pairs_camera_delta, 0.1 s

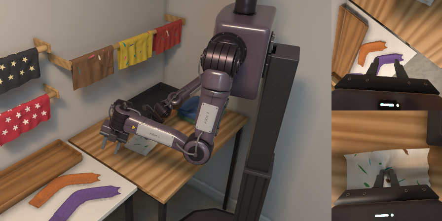R -94 133 1639, -39 65 66, 48 -46 74, 16. L -228 155 1277, -33 77 55, 93 36 6, 44. Base. Camera 1822, 3 -84 -54

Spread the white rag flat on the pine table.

R: position x=+0 y=+1 z=+1 rotation rx=+0.0 ry=+0.3 rz=-0.5 grip=-4 | L: position x=+0 y=+0 z=+0 | base forward=+0 left=+0 turn_left=+0.0
